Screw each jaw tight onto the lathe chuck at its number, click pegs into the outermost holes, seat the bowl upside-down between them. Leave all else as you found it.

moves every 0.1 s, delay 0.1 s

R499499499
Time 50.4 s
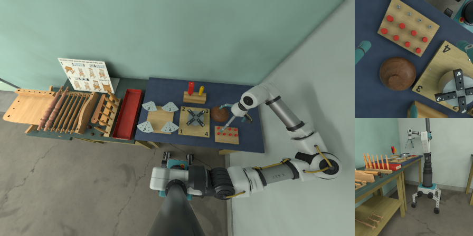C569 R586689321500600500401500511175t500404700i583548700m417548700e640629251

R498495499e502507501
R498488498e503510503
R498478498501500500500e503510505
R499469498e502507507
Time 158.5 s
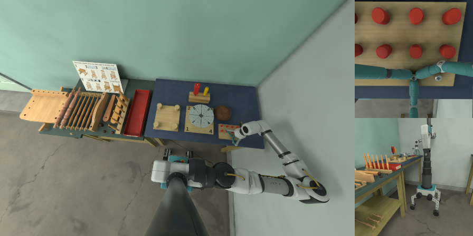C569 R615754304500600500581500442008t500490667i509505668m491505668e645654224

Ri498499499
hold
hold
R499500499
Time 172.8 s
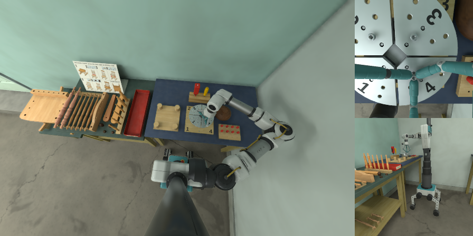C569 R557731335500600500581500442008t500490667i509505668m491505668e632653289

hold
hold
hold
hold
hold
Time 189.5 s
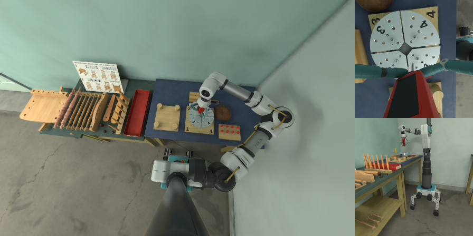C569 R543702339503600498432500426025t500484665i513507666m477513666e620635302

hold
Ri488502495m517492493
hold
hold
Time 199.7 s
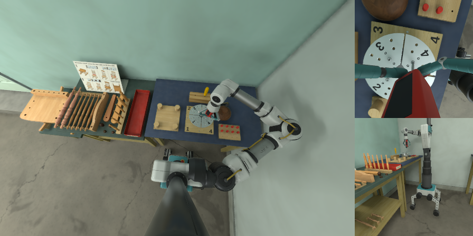C569 R559709336504600499456501410025t500483665i515502665m479514666e631642289

hold
Ri488508497m514488492
hold
Ri487509497m513487492
hold
Ri487510497m513486492
hold
R500505497497501499500i487511498m512485492
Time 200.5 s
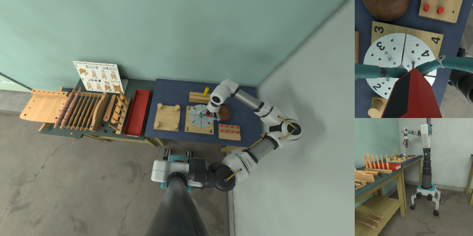C569 R560709336504600499457501410025t500482665i515500665m480515666e631642289

R500502497497494499500
R500500498497487499500
R500497498498480499500
R500495498498479499500i487510496m513485491
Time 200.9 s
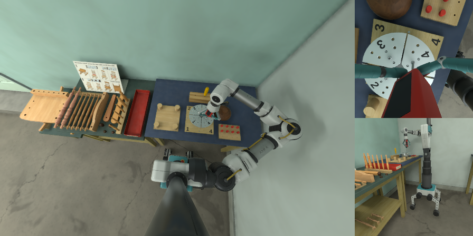C569 R560709336505600498465500406025t500483665i514502666m479513666e631642289

R500491498499484499500
R499486500
R499481507500496500500i489504495m516488491
R499478517
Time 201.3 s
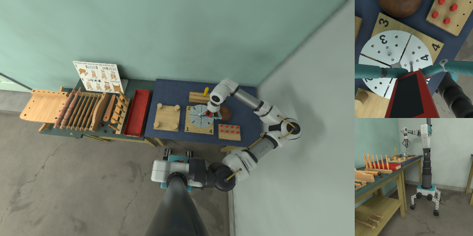C569 R560707335506600498481499402025t500484665i512507666m475510666e630641289

R500484531e490492512
R500489541e487492516
R500496538i490502495m518490491e488495515
R500501528e492501511
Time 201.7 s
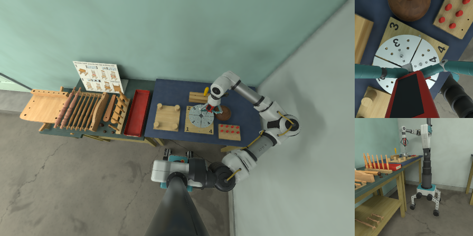C569 R560702345505600498482499402025t500484665i512507666m475510666e627638293

R500503515
hold
hold
Ri490501495m518491491
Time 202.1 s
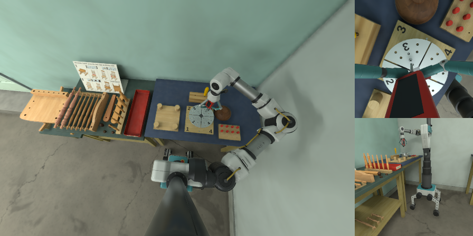C569 R560704350505600498482499402025t500484665i512507666m475511666e625639296

hold
hold
R501501500
R502504501
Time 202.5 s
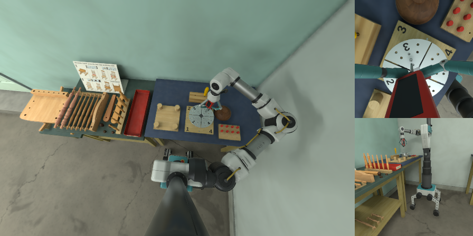C569 R560704351505600498482499402025t500484665i512507666m476511666e625639296

R502507501
R501508500
R500507499
R499507498
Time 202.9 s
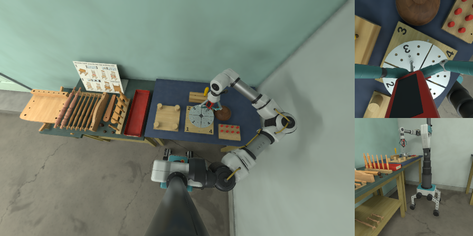C569 R561706351505600498482499402025t500484665i512507666m476511666e625640296

R499506499i490500495m519492491
R498506499
R498506499
R499506499
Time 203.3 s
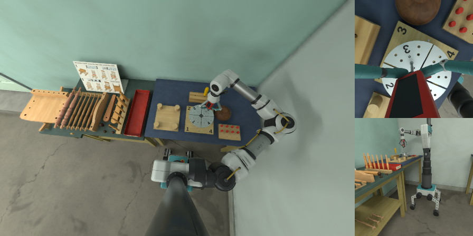C569 R561708352505600498482499402025t500484665i513507666m476512666e626641296

hold
hold
hold
hold
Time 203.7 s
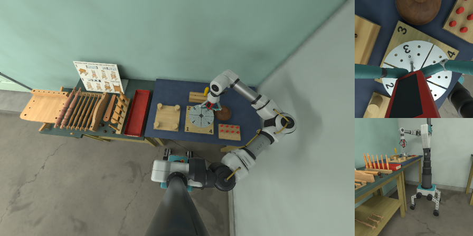C569 R561708352505600499482500402025t500484665i513507666m477512666e626641297

R499505499
hold
hold
R499505498
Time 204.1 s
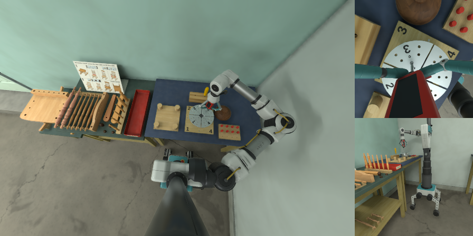C569 R561708352505600499482499402025t500484665i513507666m477512666e626641297

hold
R499505498
hold
R499505499
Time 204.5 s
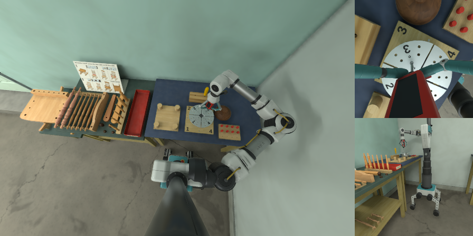C569 R561708352505600499482500402025t500484665i513507666m477512666e626641297

Rt500506497i490500495m518492492
hold
hold
R500505498
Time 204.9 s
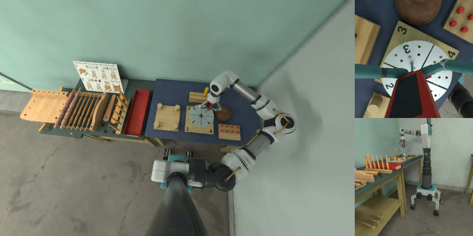C569 R561709352505600499482500402025t500484665i513507666m477512666e626641297

hold
hold
R499505499
hold
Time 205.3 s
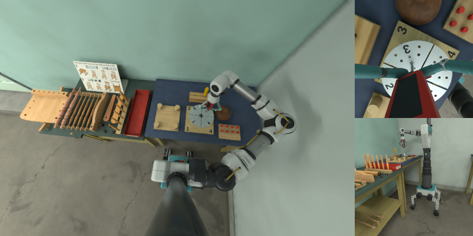C569 R562709352505600499482500402025t500484665i513506666m477512666e626641296

hold
hold
hold
R500505498
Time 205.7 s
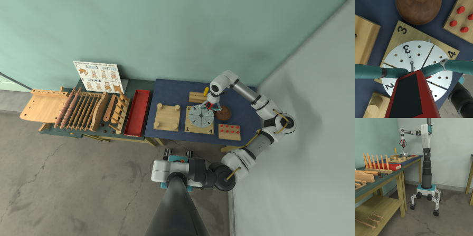C569 R561709352505600499482499402025t500484665i513507666m477512666e626641297

hold
hold
R500505498
Ri487508496m514487492
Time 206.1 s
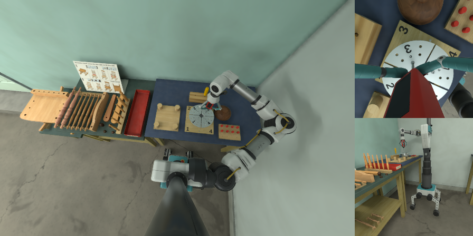C569 R561709352505600500483501401025t500483666i514497664m481517666e626641296

Ri488513497m512484492
hold
Rt500507496i488514497m512483492
Rm511482492
Ri489514498
Rt500508496m511481492
R500503497498498500500m510481492
R500501498498491500500m510480492
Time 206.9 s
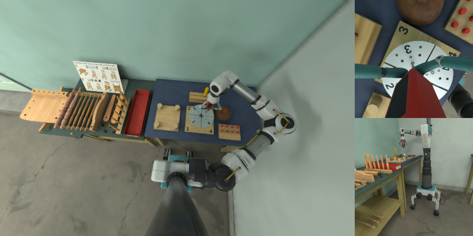C569 R562709352505600500484500401025t500483666i514497664m481517666e626641296

R500498499499484499500t500508495
R499496500499479499500
R499493500499481500500
R499489499500487500500
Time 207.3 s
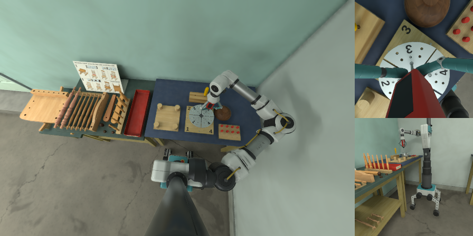C569 R562709352506600499501499400025t500483665i514502666m478515667e626641296

R498485500
R497481501501500501500
R494478507501506501500t500508495i489497492m517490492
R491483515500512500500i491494492m519494492
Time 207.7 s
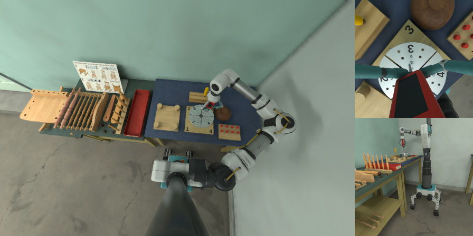C569 R561705352506600500509499400025t500484665i512507667m475511667e625641296

R487488527500520500500e482491519
R482492538499527500500
R479496545500532500500
R477500551500535500500
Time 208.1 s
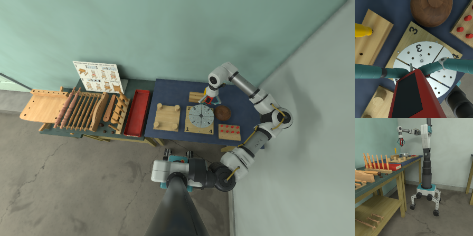C569 R557701360505600498487499401025t500484665i514504667m478514667e620637301

R477505553500537500500
R476509553500537500500
R477512552501537500500
R477516551501536499500i489498493m515489493
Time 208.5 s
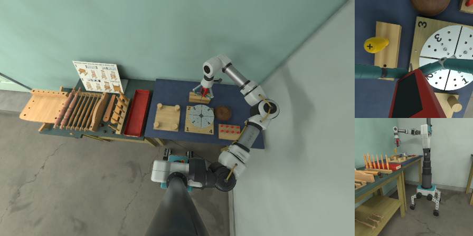C569 R550703377504600495450497413025t500484665i514504667m478514667e608637312

R479518546501533499500
R482521538500528499500
R487521527500520499500
R492518516501512499500
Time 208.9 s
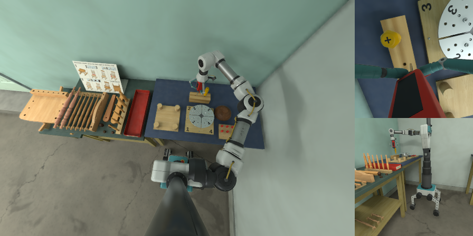C569 R545710391503600493423498436025t500484665i514504667m478514667e595640321

R496513508501506500500
hold
R499501500501501500500
R498499499
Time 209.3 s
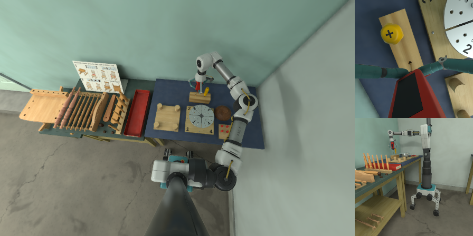C569 R544714394502600493418498442025t500484665i514504667m478514667e591643324

hold
hold
R499500501498500500500
R498502503497500500500
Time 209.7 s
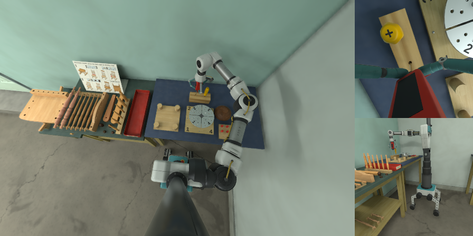C569 R543715394503600494418498442025t500484665i514504667m478514667e591643324

R498503503
R498505502498500499500
R499508500499501499500
R499512499499502500500
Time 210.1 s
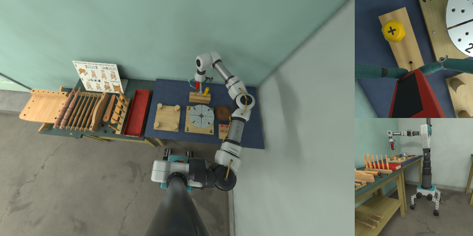C569 R543716395503600490418497443025t500484665i514504667m478514667e588644325

R499519498500504500500
R499524498500505500500
R499528498500507500500i488499493m515489492
R499528498500507500500
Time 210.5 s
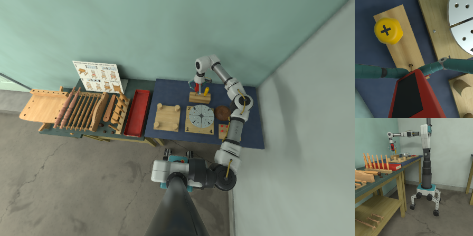C569 R543723395503599490416497446025t500484665i514504667m478514667e587647326

R499524499501506500500
R499519499501505500500
R499512499
R498506499
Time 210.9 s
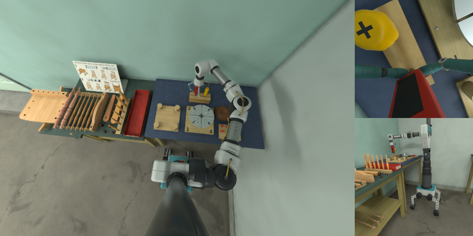C569 R543731395502599490413497452025t500484665i514504667m477513667e588651326

R498502499
hold
hold
hold
R499499498t500506497i491499495m512491495
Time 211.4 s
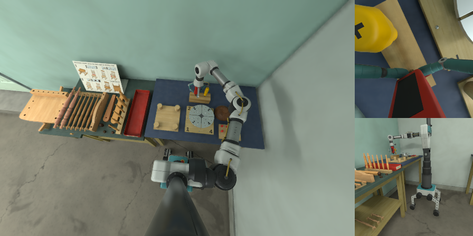C569 R543732395502599490412497452025t500484665i514504667m477513667e588653326

Rt500502499i497500499m504497499
Rt500499500i501500500m500500501
R499498499t500499500i501501500m499500500
Rt500498499i501501499m499501499
Rt500498499i502502499m498501499
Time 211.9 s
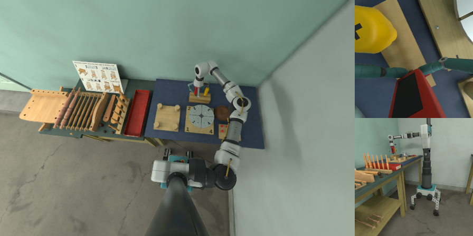C569 R543733395502599490412497452028t500482666i515504668m476514668e588653326

Rt500494500i506505499m495502507
Rt500486507i515512505m489506525
Rt500483523i521517522m486508535
Rt500483532i526520535m493504522
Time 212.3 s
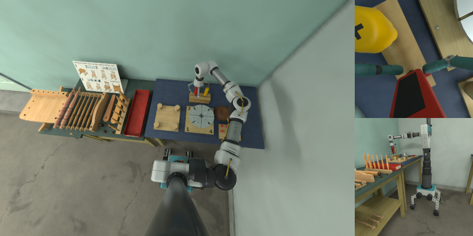C569 R543732395502599490412497452053t500470671i526513671m465520686e588653326

Rt500490523i513510525m494503507
Rt500495510i498499509m496502499
Ri491494499m496503499
R498496499501500500500m496502499
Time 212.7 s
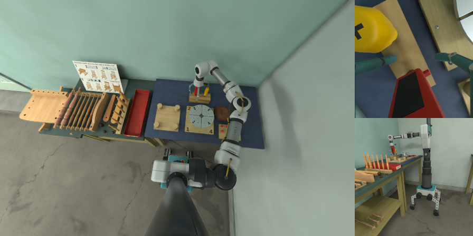C569 R543732395501600490412497452082t500456699i542525701m458524700e588653326

R497492500503500500500i498498499m497502499
R496482501506500501500
R496472502508500501500m502499500
R497457501507500501500m504498500
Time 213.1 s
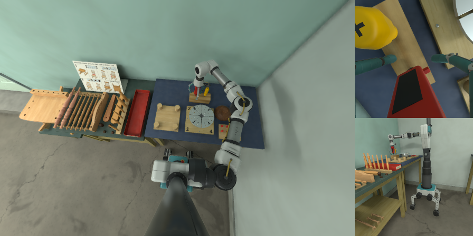C569 R542730396501600494412498452081t500456699i538522700m455526699e589652325

R497445501506500501500m505497500
R497436500m504497500
R498431500m504498500e497466498
R498433499
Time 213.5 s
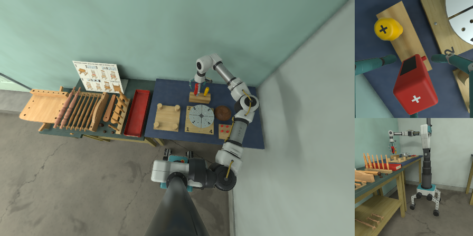C569 R542713397500600500412500452077t500456699i538522700m460523699e593644323

R498438499
R498450498
R499462499
R499476499
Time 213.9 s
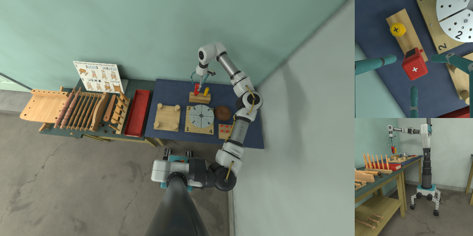C569 R542696398500600500412500452076t500456699i538522700m462522699e591635323

hold
hold
hold
hold
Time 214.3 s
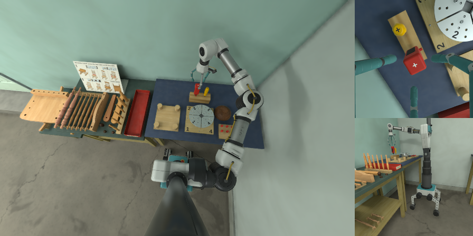C569 R542692398500600500412500452076t500456699i538522700m462522699e590632323

hold
Rt500492502i507504502m493504502
Rt500476503i521512503m479512503
Rt500465502i535520502m465520502
Rt500465499i535520498m464520498
Rt500473497i523513497m477513497
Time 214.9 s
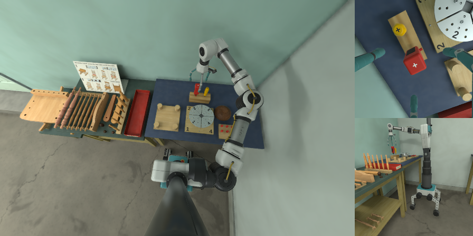C569 R542692398500600500412500452142t500424703i568539703m433539703e590632323

Ri510506497
hold
hold
R500495497t500502500i498499500m502499500
R503491493500498500500t500508500i493496500m507496500
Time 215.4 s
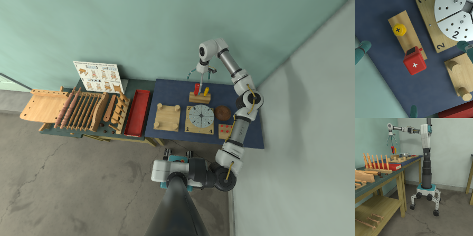C569 R542692398500600500412500452175t500404700i583548699m417548700e590632323

R509488485500493500500t500511500i490494500m510495500
R517488475500488500500t500511500i490494500m509495500
R527493463500482500500t500511500i490494500m509495500
R535499454500477500500t500511500i490494500m509495500
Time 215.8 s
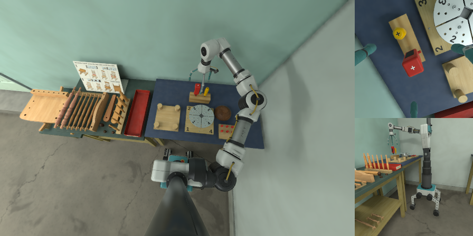C569 R544689394500600500415500447155t500416700i572542700m427542700e594631321

R540505447500474500500t500511500i490494500m509495500
R542510444500473500500t500511500i490494500m509495500
R542515443499472500500t500511500i490494500m509495500
R542518443499472499500t500511500i490494500m509495500
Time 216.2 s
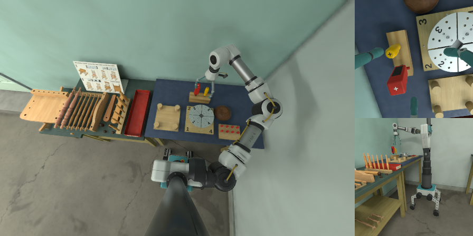C569 R556690380500600501431500427126t500431700i559534700m439536700e611633310

R541522444499472499500t500511500i490494500m509495500
R540524445499473500500t500511500i490494500m509494500
R540528446499473500500t500511500i490494500m509494500
R540530447499474500500t500511500i490494500m510494500
